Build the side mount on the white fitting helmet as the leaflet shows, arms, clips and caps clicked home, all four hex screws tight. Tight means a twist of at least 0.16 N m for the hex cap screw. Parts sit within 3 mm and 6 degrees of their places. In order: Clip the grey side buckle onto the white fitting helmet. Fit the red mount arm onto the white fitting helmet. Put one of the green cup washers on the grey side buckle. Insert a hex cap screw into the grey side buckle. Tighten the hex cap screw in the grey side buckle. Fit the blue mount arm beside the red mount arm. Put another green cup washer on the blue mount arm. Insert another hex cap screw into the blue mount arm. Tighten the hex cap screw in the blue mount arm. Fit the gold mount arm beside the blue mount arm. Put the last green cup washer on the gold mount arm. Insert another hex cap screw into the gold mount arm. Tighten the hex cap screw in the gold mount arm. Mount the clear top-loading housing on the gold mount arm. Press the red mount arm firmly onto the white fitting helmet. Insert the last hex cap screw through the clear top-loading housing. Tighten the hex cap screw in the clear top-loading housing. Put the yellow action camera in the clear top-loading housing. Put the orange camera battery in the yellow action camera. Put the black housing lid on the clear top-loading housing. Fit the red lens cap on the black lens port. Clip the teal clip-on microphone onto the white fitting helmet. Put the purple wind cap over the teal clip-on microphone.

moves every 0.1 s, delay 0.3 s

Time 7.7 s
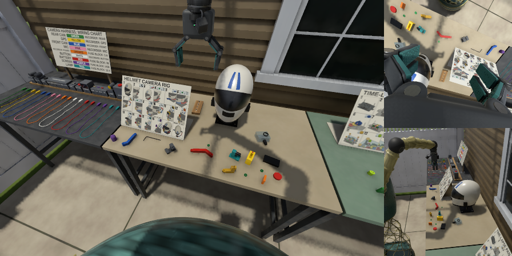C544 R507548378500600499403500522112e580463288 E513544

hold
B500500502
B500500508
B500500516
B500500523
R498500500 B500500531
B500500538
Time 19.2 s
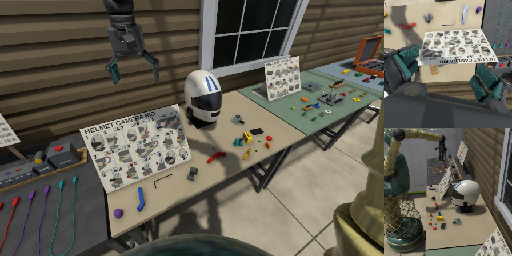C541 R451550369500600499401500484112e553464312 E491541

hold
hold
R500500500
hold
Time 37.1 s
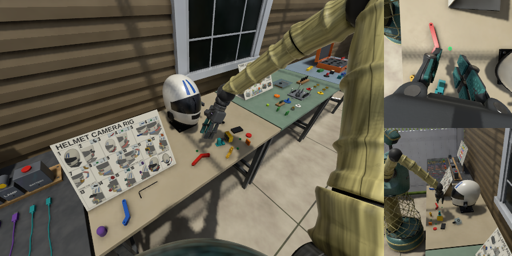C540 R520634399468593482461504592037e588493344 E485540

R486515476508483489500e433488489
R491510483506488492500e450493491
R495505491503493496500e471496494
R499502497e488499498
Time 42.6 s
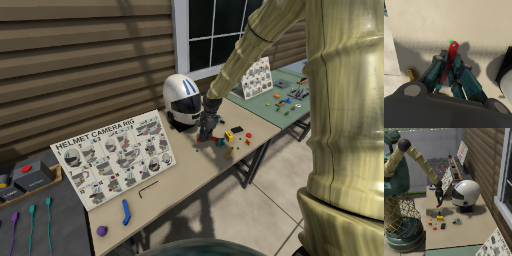C540 R521638402489599497467499594014e558483341 E485540

R527483551497533498500
R521486554497535496500
R508492555498536494500e459520519
R495498553499535493500e450526522
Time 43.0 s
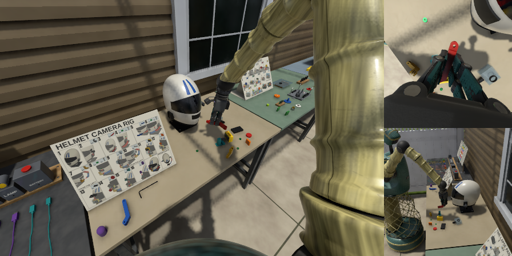C540 R535628424485599496517507598014e564485343 E485540

R484503546500531492500e444528520
R477505537501525492500e447527515
R478506523502517494500
R483505513502510497500
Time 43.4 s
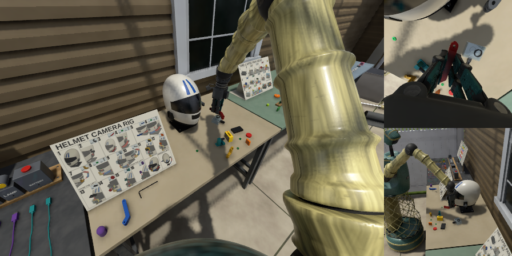C540 R538625447492600497565507575014e548494351 E485540

R492502506501504498500
hold
R499500499501500500500
hold
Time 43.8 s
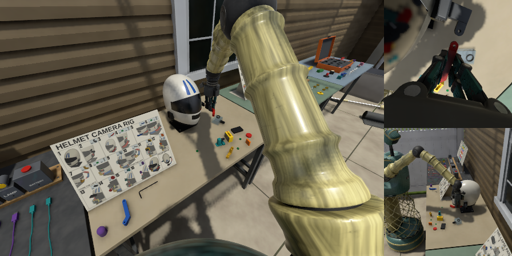C540 R531627457500600499581501558014e531504356 E485540

R499499499500500500500
hold
hold
R500500501
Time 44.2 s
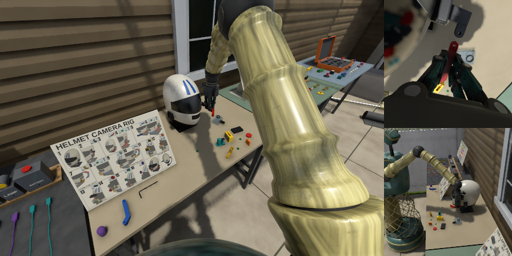C540 R530627457500600500581500558014e530504356 E485540

R500500502
R499501503
R498501503
R498500503
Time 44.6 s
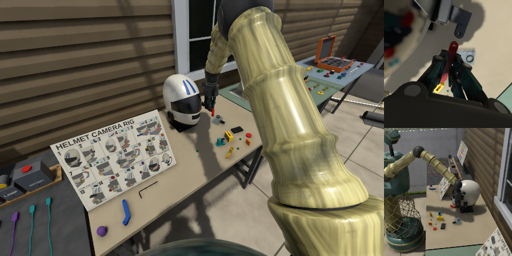C540 R530628457500600500581500558014e530504356 E485540

R497500503
R498500502
R498500502
hold
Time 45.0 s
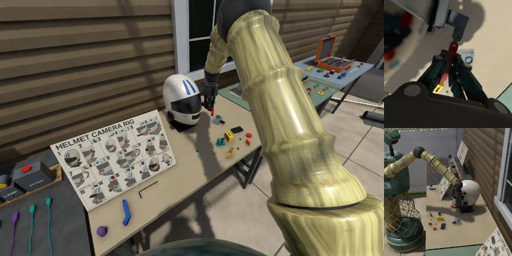C540 R530628459500600500581500558014e529505357 E485540

hold
hold
R498499502
R497500504
R495500505
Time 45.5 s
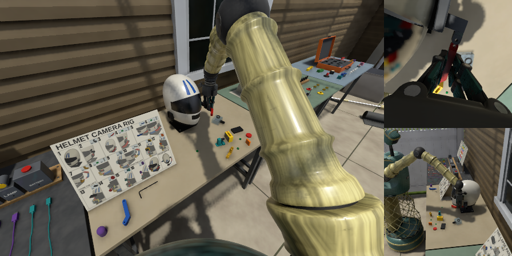C540 R529628460500600500581500558014e529506357 E485540

R495499505
R496499505
R497499504
hold
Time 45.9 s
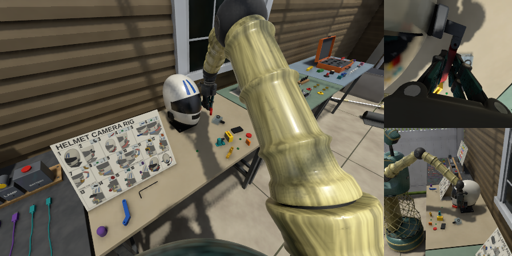C540 R528628461500600500581500558014e529508358 E485540

hold
R500500500501499501500
R502500498
R502500497
hold
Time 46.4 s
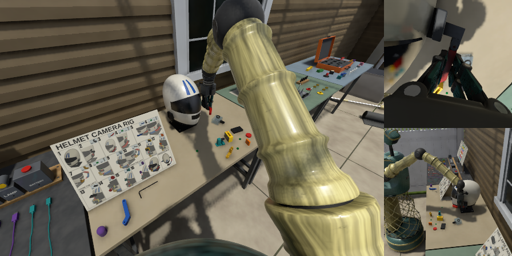C540 R527628462501600498582500558014e527509359 E485540

hold
R500500499
R499500500501499501517
hold
hold
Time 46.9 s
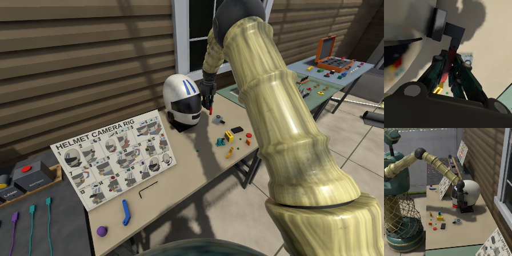C540 R528628462501600499582500557014e528509358 E485540

hold
hold
R500496500
R500493500
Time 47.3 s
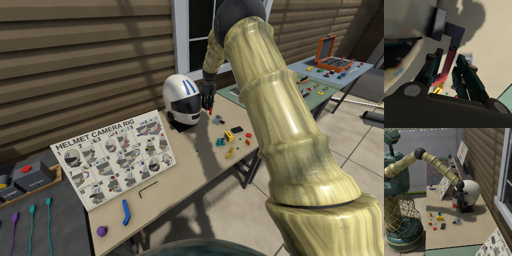C540 R527628462500600499582500558031e528509359 E485540

R500488500
R500484499500499500500
R504479496500496500500
R510476492500492500500
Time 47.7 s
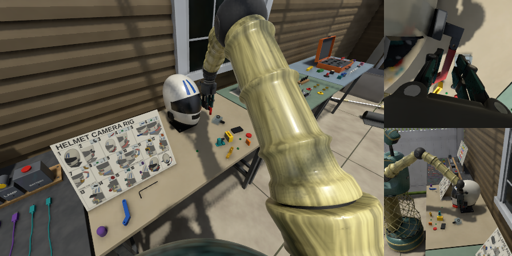C540 R527626462500600499581500558031e528508358 E485540

R519476486500485500500
R527480479501478500495e533471484
R535489472501471501500
R541499467500465501500
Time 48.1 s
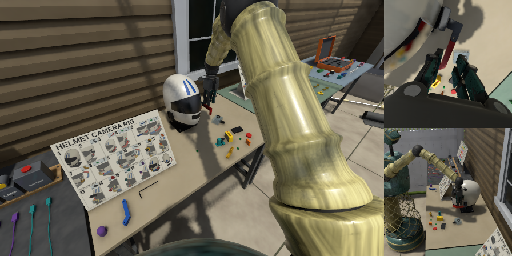C540 R531617460500600500576500565031e531502355 E485540

R542513467500463500500
R541524468500463499500
R538532470500465499500
R537536472500465499500e550507499
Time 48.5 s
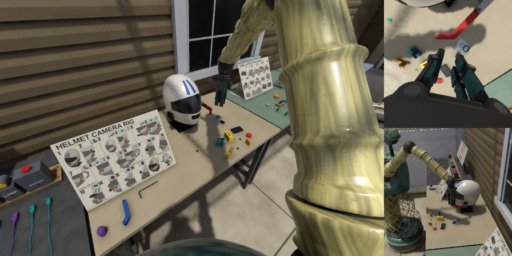C540 R546614447498600501537500593026e548489347 E485540

R538540473499465498500e550512501
R537539475499466498500
R534535478499469498500
R529528482500474498500
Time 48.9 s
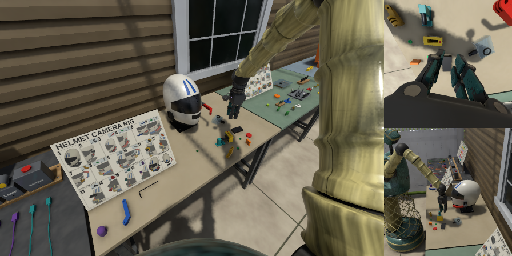C540 R563629434498600501483499599026e571488345 E485540

R522520487500481499500
R513512492499488499500
R506505496499494499500
hold
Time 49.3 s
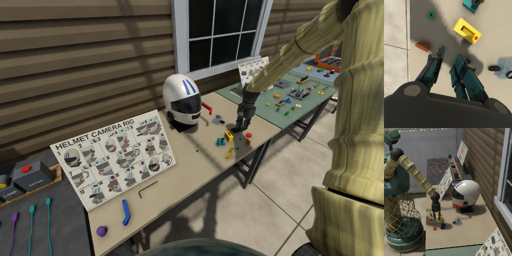C540 R577644424500600501442500582026e588495345 E485540

R499499499
hold
R500500500500500500500
hold
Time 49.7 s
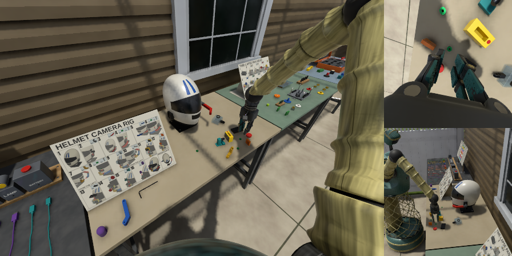C540 R580646423500600500436500577026e592497345 E485540

R499501500
R499505499
R500511499
R500517500e503510507
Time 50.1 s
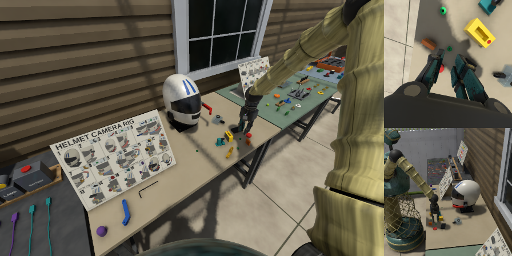C540 R580646423500600500436500577026e592497346 E485540

R500519500
R500519499
R499515500501499500500
R499510500
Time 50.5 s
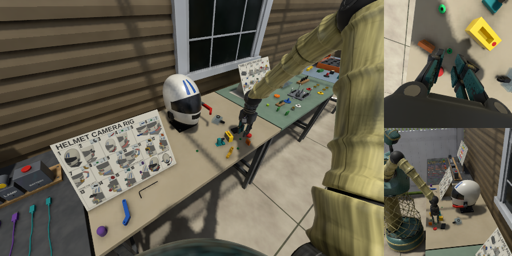C540 R580652423500600500436501577026e592500348 E485540

R500505500
hold
hold
hold
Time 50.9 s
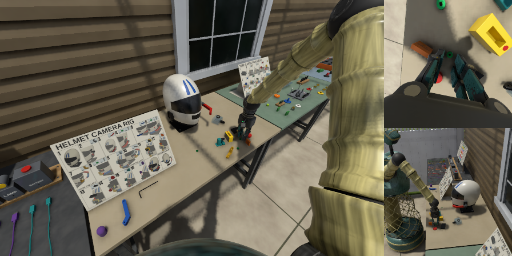C540 R580658423500600500435500576026e592504351 E485540

R499500499
R500501499
R500503500
R500504500
R499505500
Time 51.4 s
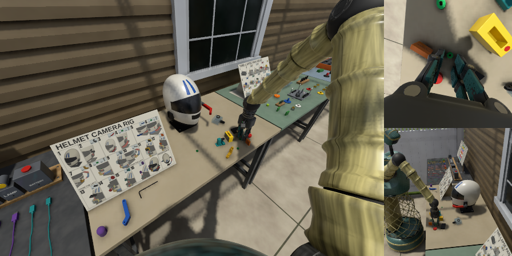C540 R580658423500600500435500576026e592504351 E485540

R499505500
R500499500
hold
R499500500
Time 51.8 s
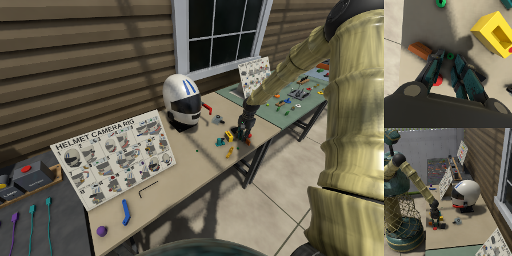C540 R580660423500600500435500576026e592505352 E485540

hold
hold
hold
hold
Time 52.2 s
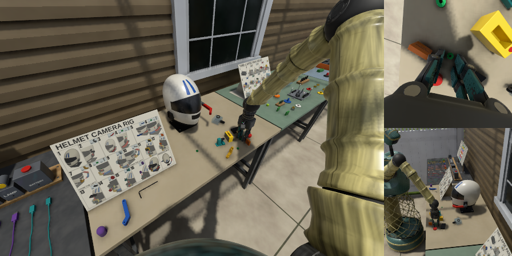C540 R580660423500600500435500576026e591505352 E485540

R500501499500500500484
hold
R499501500
hold
hold
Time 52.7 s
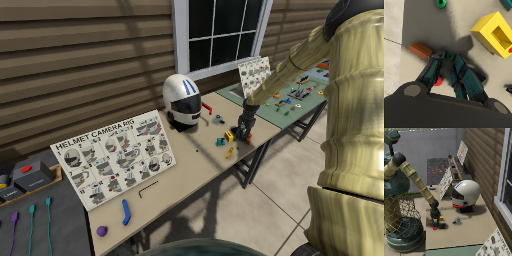C540 R580660423500600500435500576017e592505352 E485540

R500501500500500500497
R500501500500500500505
hold
hold
R500497500
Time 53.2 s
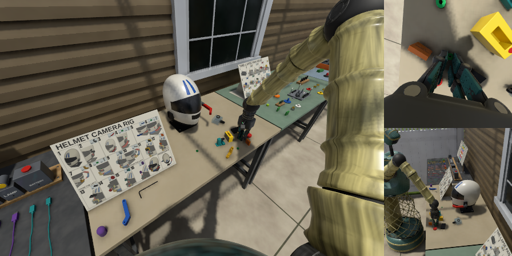C540 R580660423500600500435500576013e592505352 E485540

R499493501
R497485505500498500500
R494478511500496500500
R488471520500492499500
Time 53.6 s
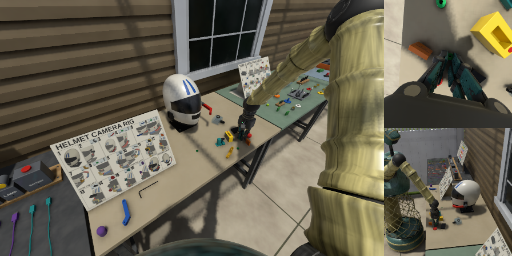C540 R580659423500600500435500576012e592505352 E485540

R483466529500488498500
R478463537500484498500e495500502
R474462541500481499500
R472462542500480499500
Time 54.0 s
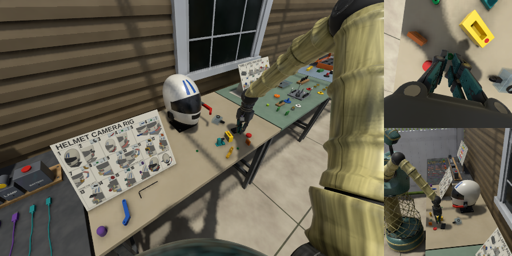C540 R576649430501600500428500570012e591502350 E485540

R469463542500479499500
R465466540500478499500
R461467538500476500500e483514514
R457472535500474500500e481518516
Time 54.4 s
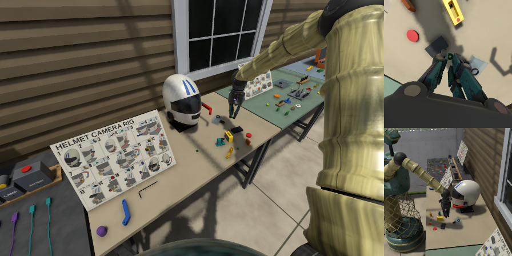C540 R565632448503600500411502546012e587503352 E485540

R454479533500473500500e476520518
R448487529500472501500e472523519
R445495524500471501500e470525518
R448502517500473501500e472525516
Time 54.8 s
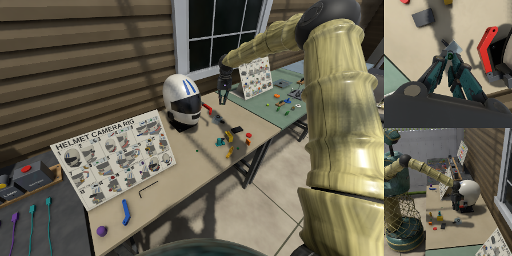C540 R548618465503600500401503510012e579510359 E485540

R455506512500477501500
R467508506500483502500
R480507503500490501500
R491503501500495501500
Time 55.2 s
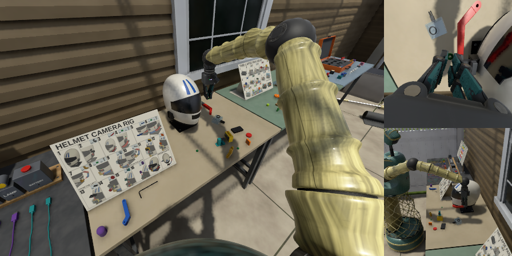C540 R526616475501600500405501469012e567520367 E485540

R497501500
hold
R500500499
hold
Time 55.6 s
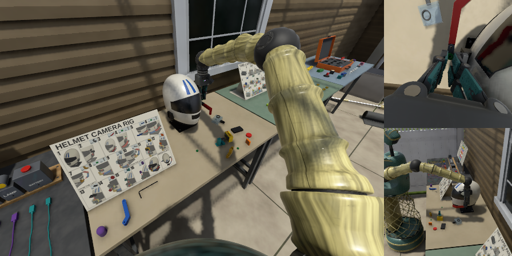C540 R518619476500600500410500456012e561525370 E485540

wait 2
R500501499
R501502498
R502503497
R502504497
R501504497
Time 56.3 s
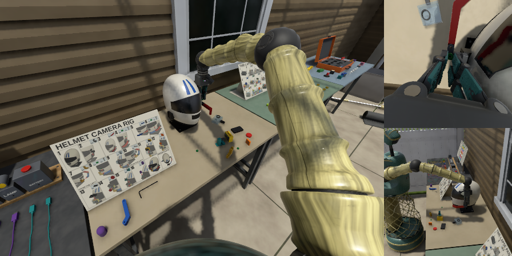C540 R518619476500600500410500456012e561525370 E485540

R501504497
R501504496500501499500
R501504496
R500504497
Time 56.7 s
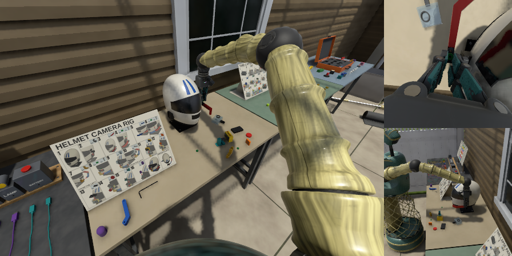C540 R519621475500600500410500456012e562525369 E485540

R500504499
R500505500
R500504500
R500500500
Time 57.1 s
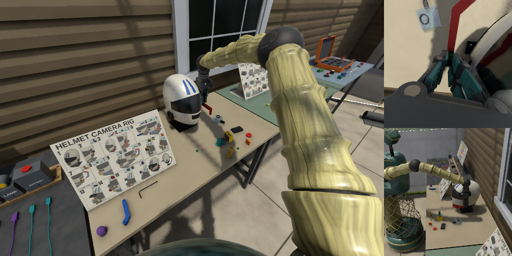C540 R520623473500600500410500457012e563524369 E485540

hold
hold
hold
hold
hold
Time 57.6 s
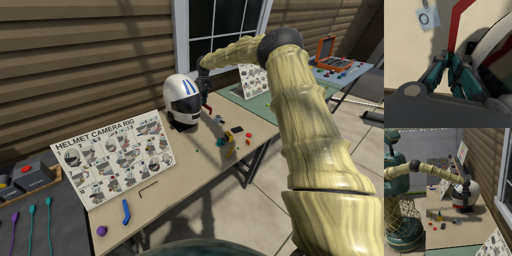C540 R520624474500600500410500457012e562525369 E485540

R500500500500500500511
hold
R499500499
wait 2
R497498500500500500500
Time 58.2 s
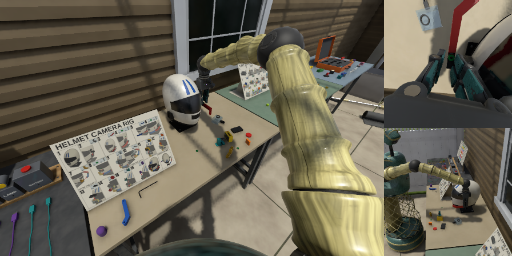C540 R520624474500600500410500457023e562525369 E485540

R496494500
R496489500
R497484500
R496482501
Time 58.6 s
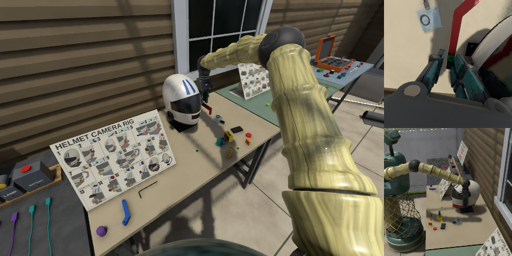C540 R521624473500600500410500456023e563525369 E485540

R497487501500501500500
R499496500
hold
hold
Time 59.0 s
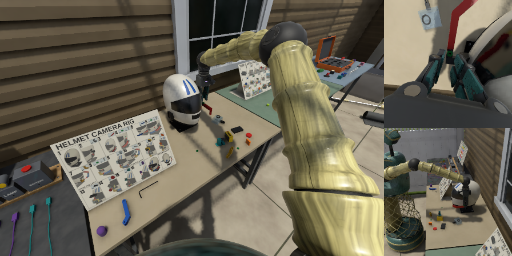C540 R520618474500600500410500456023e563522368 E485540

hold
hold
hold
hold
hold
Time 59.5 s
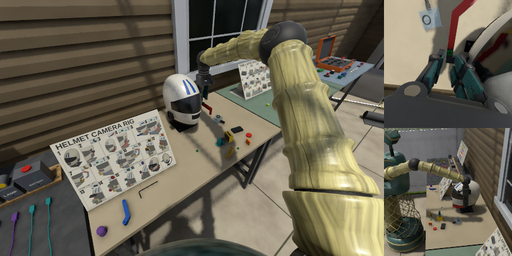C540 R520618473500600500410500457024e563522368 E485540

Re501498501
Re501496502
R500501500e500494502
Re499494503
Re499493503
Re500492503
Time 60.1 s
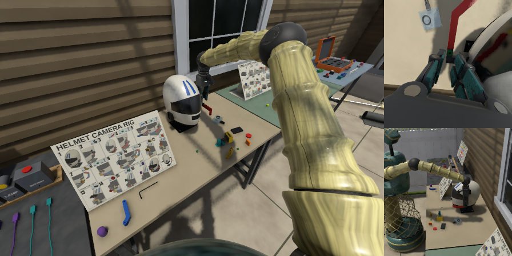C540 R520619473500600500410500457024e563523368 E485540

Re500491503
Re499491503
Re499491503
Re499490504
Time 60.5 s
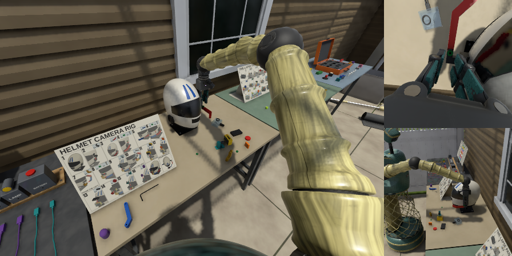C540 R520626474500600500410500457024e563526370 E485540

Re499489504
Re498490504
Re498491504
R499500500e499491504
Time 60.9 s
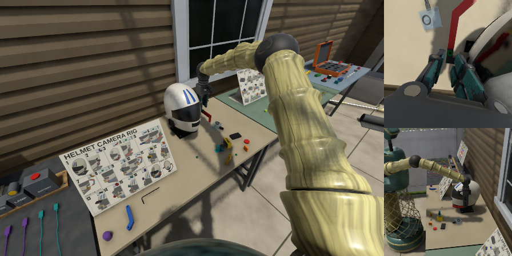C540 R520634473500600500410500457024e562529371 E485540

Re499490504
Re498490504
Re498490504
Re498490504
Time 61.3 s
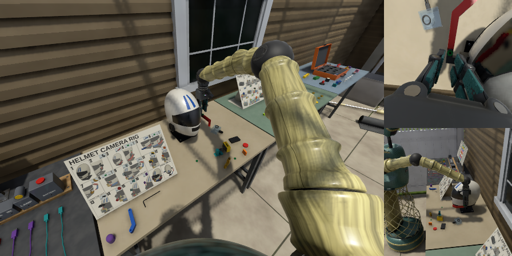C540 R520643474500600500410500457023e561534373 E485540

Re498490504
Re498491503
Re498492503
R499499499e498493503
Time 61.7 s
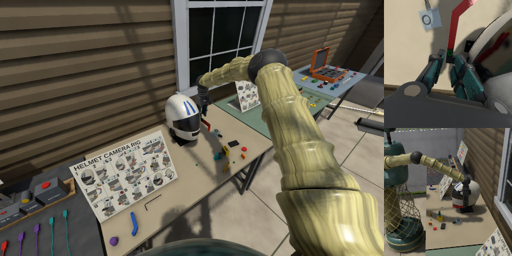C540 R520653474500600500410500457024e560540375 E485540

Re499494502
Re499495502
Re499495502
hold
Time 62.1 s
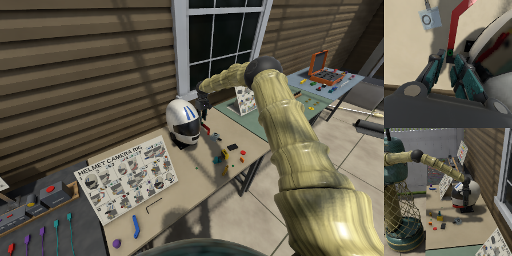C540 R520661474500600500410500457023e559545376 E485540

Re499497501
hold
hold
hold
